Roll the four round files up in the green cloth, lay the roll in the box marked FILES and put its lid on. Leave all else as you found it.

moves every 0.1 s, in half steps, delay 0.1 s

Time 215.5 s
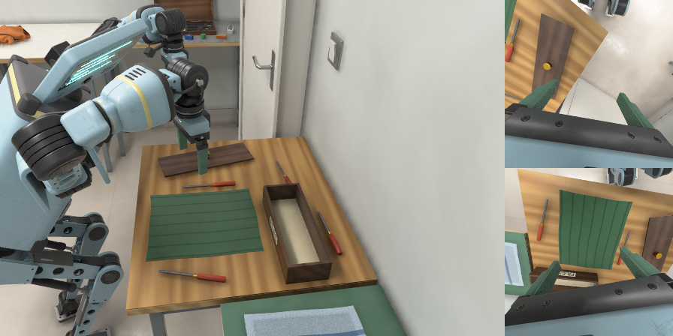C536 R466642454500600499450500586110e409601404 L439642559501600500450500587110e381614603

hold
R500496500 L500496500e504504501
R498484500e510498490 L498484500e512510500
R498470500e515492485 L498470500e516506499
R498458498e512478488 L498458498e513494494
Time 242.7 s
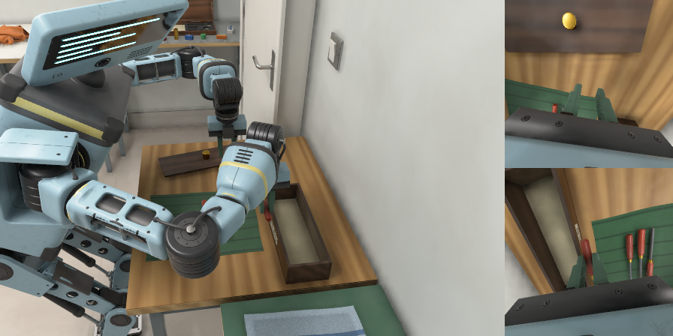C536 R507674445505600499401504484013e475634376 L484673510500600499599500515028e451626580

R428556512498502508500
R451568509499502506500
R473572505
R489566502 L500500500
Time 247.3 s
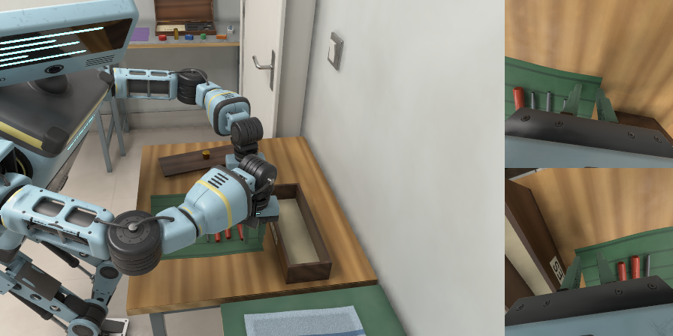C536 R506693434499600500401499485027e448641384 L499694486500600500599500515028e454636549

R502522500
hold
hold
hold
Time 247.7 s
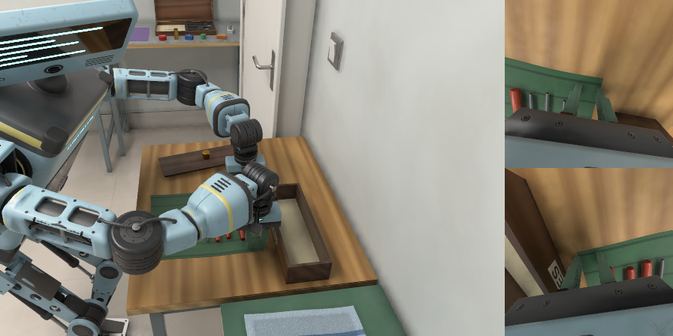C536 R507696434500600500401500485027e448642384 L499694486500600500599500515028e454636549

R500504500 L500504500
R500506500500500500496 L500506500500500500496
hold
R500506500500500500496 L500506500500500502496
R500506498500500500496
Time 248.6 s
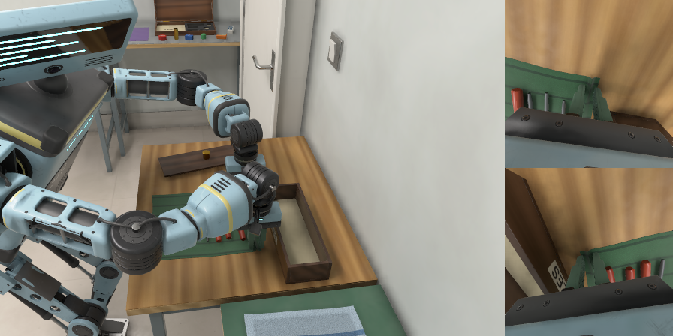C536 R507696434500600500401500485016e448642385 L499694486500600500599500515012e454636549

L500506502500500502497
R500506498500500500497
L500506500502500500497
R500506498500500500497
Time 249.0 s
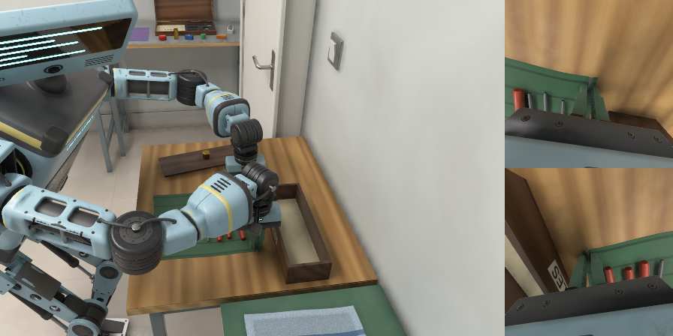C536 R507696434500600500401500485009e448642384 L499694486500600500599500515003e454636549

Re502494498 L500506500500500500497
R500506500500500500497
hold
L500506502500500502506
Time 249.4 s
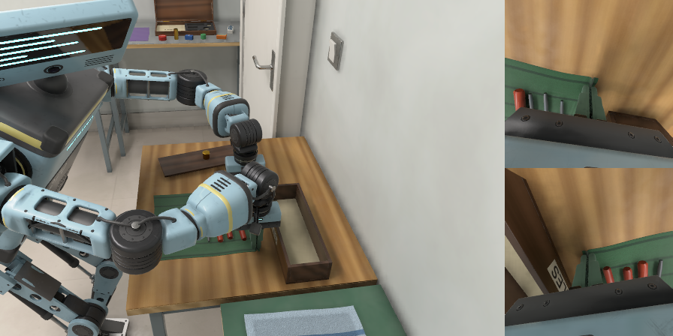C536 R507696434501600500401501485002e448641384 L499694486501600500599499515002e454636549

hold
hold
R502506498500500502506
hold
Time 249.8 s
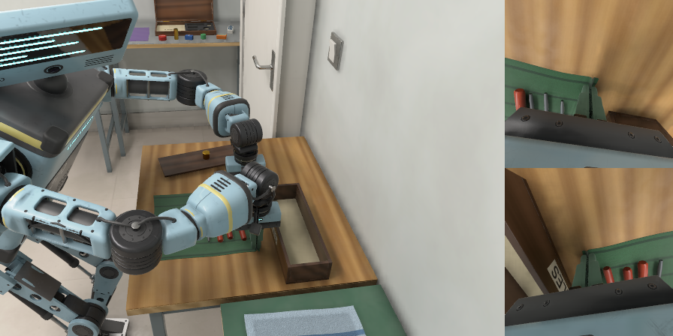C536 R507696434500600500401500484002e448641384 L499694486500600499599500515002e454636549

hold
L500506500502500500500
R500506500
R500502500500500500490 L500502500500500500490
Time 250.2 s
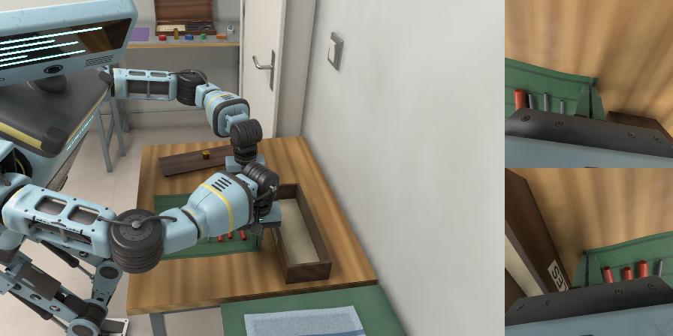C536 R507696434500600500401500484002e448641384 L499694486500600500599500515002e454636549

R498486500 L498486500
R494466499 L494464501
R482448497501500494500 L484446499501500496500
R471444494502502490500 L472442497502500490500e499464518
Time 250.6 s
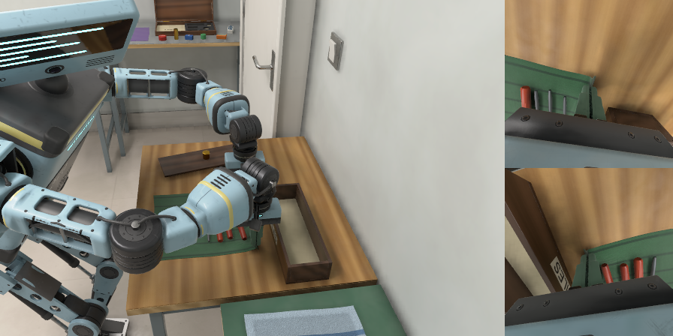C536 R505690434501600500401502484002e448639381 L497688486502600500599499515002e454633551

R455452491503502484500 L456452494503500484500
R443466491502500480500 L445464491504500480500
R436486492502500480500 L437484490504500480500
R436500492503500482500 L435498489503500482500
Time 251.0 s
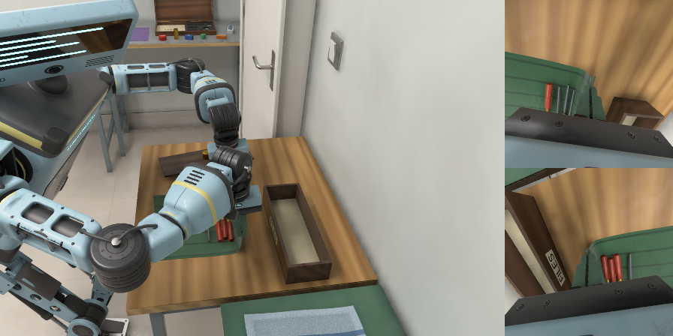C536 R496682432514599502402514485002e444637371 L488680484513599502598486515002e453629555

R436512492503500484500 L436510492503500482500
R439518490503500484500e469510451 L439516490503500484500
R443524491501500486500 L443520491503500486500
R447526492501498486500 L445524491503500486500
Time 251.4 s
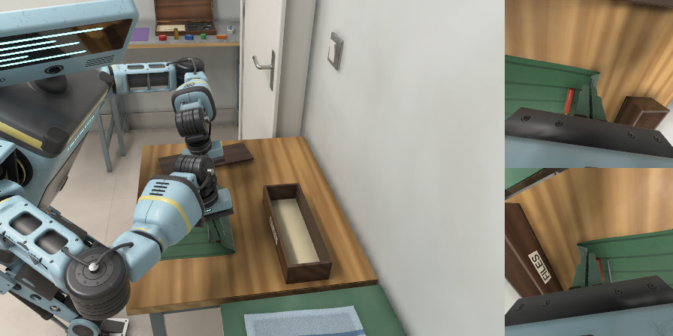C536 R481685430527596504405528486002e436641357 L473683482527596504595473515002e453630557

R451530492502498488500 L449530492502500488500e503510493
R454530493502500492500 L454530493502500492500
R462530495501500496500 L462530495501500496500
R472528497500500498515 L470528496500500498515
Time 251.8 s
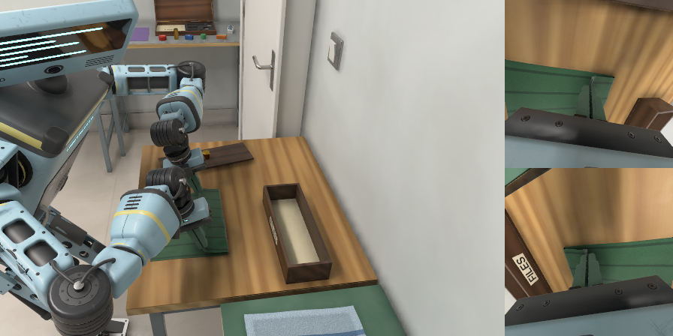C536 R471691429534594506407534486002e431645352 L463689481533594505593466515002e453633554

R484518497 L484518497
R494506499 L494506499
hold
hold
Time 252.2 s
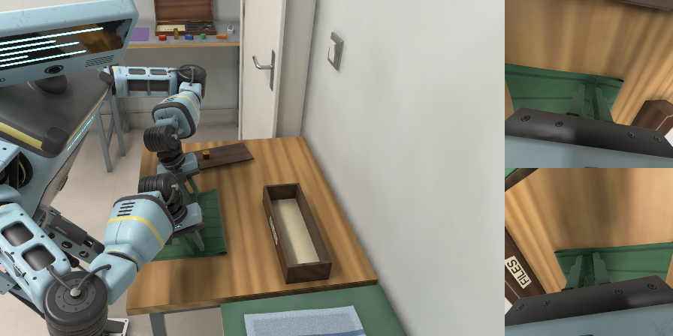C536 R469694428534594506407534486017e430646351 L461692480534594505593466515017e453634553

hold
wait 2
R490482498500500502500 L490480498500500502500
R474466497499500506507 L473462495499500506507
R440468492495500524500 L437466490495500524500
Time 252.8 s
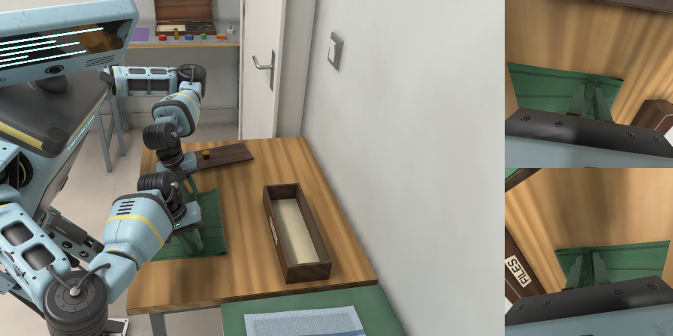C536 R466690428532595505407532485021e430645350 L458688480532595505593468515024e454632553

R411484487494500542506 L405486486494500540504
R411510487494500544500 L403512485494500544500e499524494
R429534488495500538500 L421532489495502538500
R456546494495500524500 L451544492497500524500
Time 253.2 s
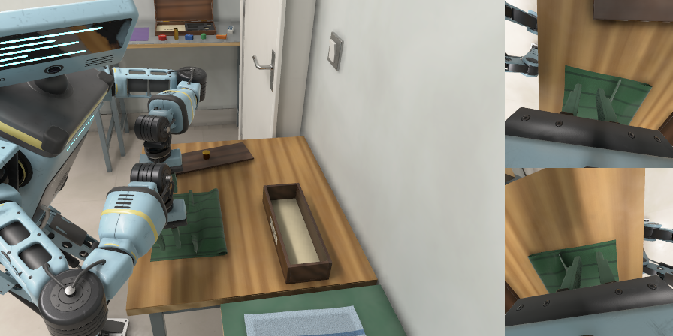C536 R451690426508600501402508484027e430644350 L441688477508600501599492515028e454635552

R482540497498502510500 L480544496498500510500
R496524499 L496526499
hold
L500502500
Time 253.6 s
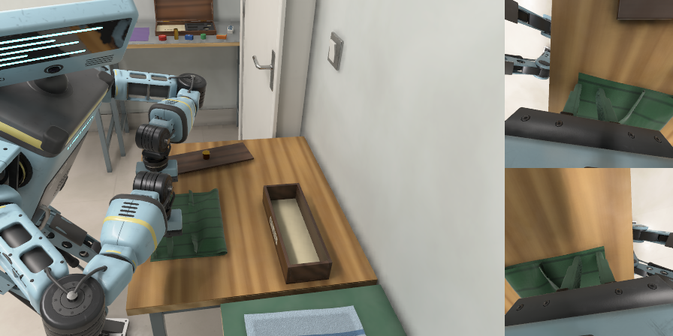C536 R447695425500600500401500485027e429647350 L437694476500600500599500515028e453641552

hold
R500510500 L500500500
R500500500 L502490500
R500490500 L502480500
R506488501 L508488502
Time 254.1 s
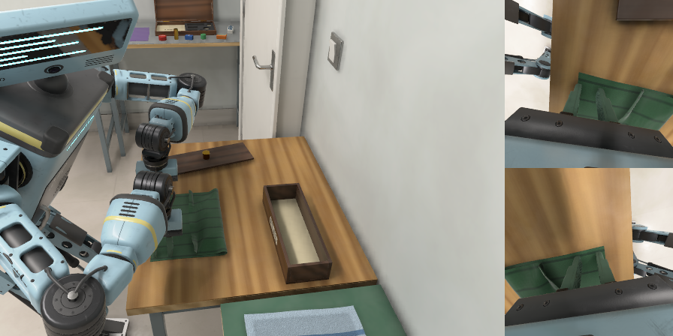C536 R447695425500600500401500485027e429647350 L437692477500600500599500515028e453640552

R512496502 L512504502
R510508502 L510516502
R504516501 L504520501
R500512500 L502514500
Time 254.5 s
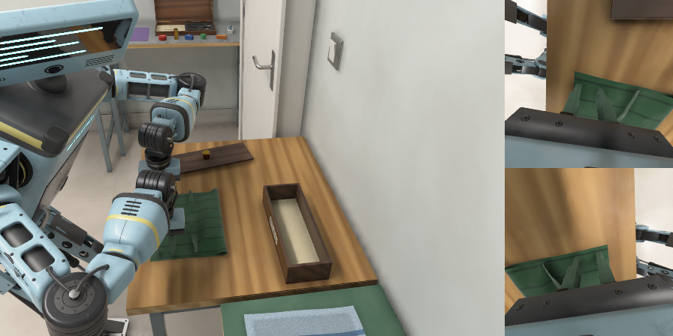C536 R449695425500600500401500485027e430647351 L439694477500600500599500515028e452641553

hold
hold
L500506500
R500508500500498500496 L500506500500500500496
hold
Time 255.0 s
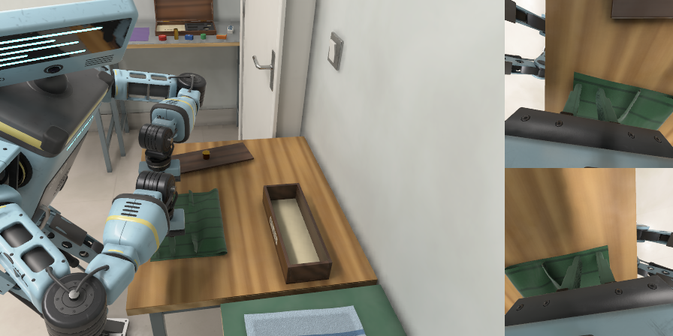C536 R448695425500600500401500485023e429647351 L439694477500600500599500515024e452641553

R502508498500500500496 L500504500500500500496
Re500496498
R502508498500500500496 L502506500502500500496
hold
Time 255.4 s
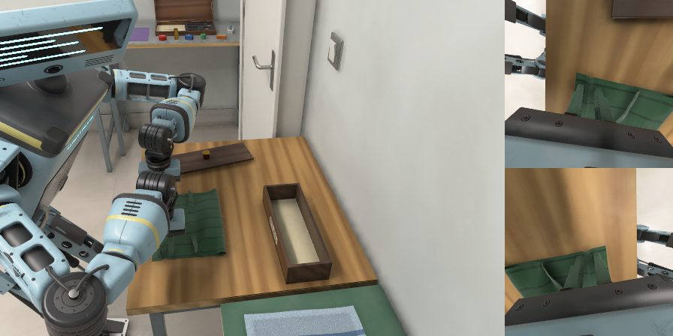C536 R449695425500600500401500485016e430647351 L438694477500600500599500515017e452641553

R500508500500500500496 L502504500500500500496
hold
R500508500500502500497 L500506500500500500497
hold
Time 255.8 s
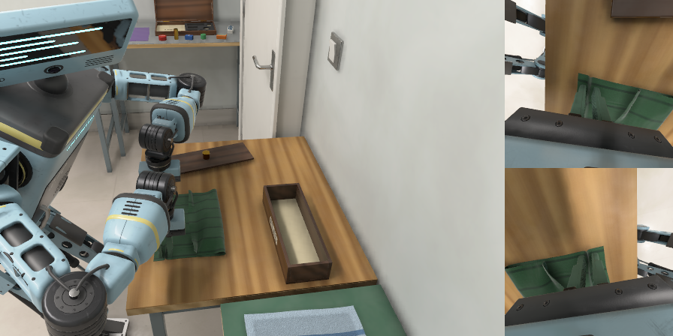C536 R449695425500600500401500485009e430646351 L439694477500600500599500515010e452641553

R500508498500500500497 L500506500500500500497
hold
R500508498500500500497 L502506500500498500497
hold
